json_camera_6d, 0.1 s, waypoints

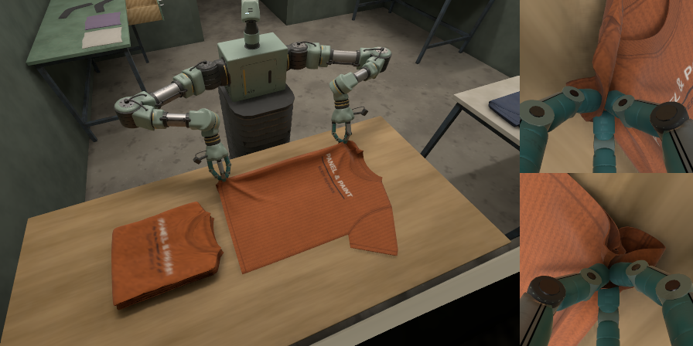R -149 19 1018, 20 90 40, -29 -33 90, 2, tips 0 -5 147, 8 7 146, -9 8 146. L 381 -148 1131, 19 90 40, 29 34 -90, 3, tips 0 6 147, 9 -7 146, -9 -7 146. Base. Camera 893, -2 -61 -79
{"right": {"position": [-0.149, 0.019, 1.018], "rotation": [-0.935, 0.293, -0.198, -0.294, -0.333, 0.896], "gripper": 0.002, "thumb": [0.000, -0.005, 0.147], "index": [0.008, 0.007, 0.146], "middle": [-0.009, 0.008, 0.146]}, "left": {"position": [0.381, -0.148, 1.131], "rotation": [0.936, -0.291, 0.196, 0.292, 0.335, -0.896], "gripper": 0.003, "thumb": [0.000, 0.006, 0.147], "index": [0.009, -0.007, 0.146], "middle": [-0.009, -0.007, 0.146]}, "base": [0.000, 0.000, 0.000]}

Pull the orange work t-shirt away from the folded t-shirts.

{"right": {"position": [-0.149, 0.021, 1.017], "rotation": [-0.935, 0.291, -0.203, -0.297, -0.330, 0.896], "gripper": 0.039, "thumb": [0.000, 0.026, 0.125], "index": [-0.025, -0.014, 0.116], "middle": [0.025, -0.014, 0.115]}, "left": {"position": [0.382, -0.147, 1.130], "rotation": [0.936, -0.291, 0.196, 0.292, 0.335, -0.896], "gripper": 0.035, "thumb": [0.000, -0.024, 0.125], "index": [-0.024, 0.014, 0.116], "middle": [0.023, 0.012, 0.116]}, "base": [-0.011, 0.000, 0.000]}
